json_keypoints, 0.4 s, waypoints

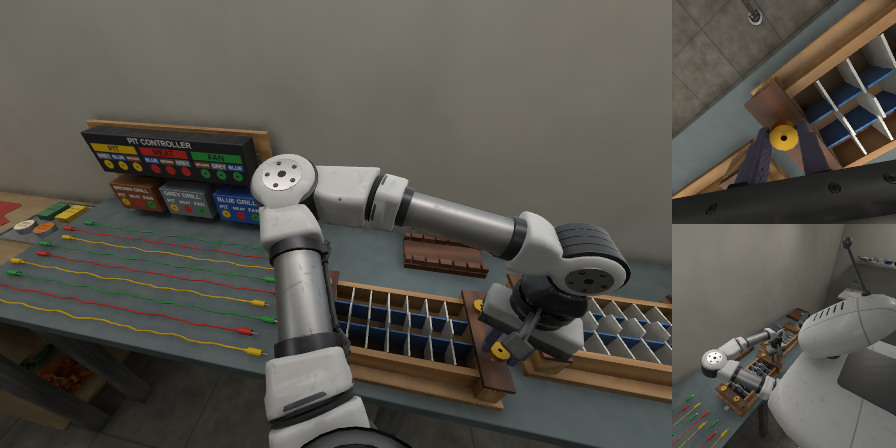R 504 -218 972, 0 0 -100, 41 91 0, 29. Base. Camera 254 16 1409, 77 15 -63, 19 -98 0
{"arm": {"points": [504.6, -217.8, 1092.2, 494.4, -239.8, 972.2, 514.1, -195.4, 972.2]}, "base": [0.0, 0.0, 0.000]}

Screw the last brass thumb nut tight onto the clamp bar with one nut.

{"arm": {"points": [504.4, -217.9, 1078.4, 500.1, -227.0, 958.4, 508.3, -208.7, 958.4]}, "base": [0.1, 0.0, 0.000]}
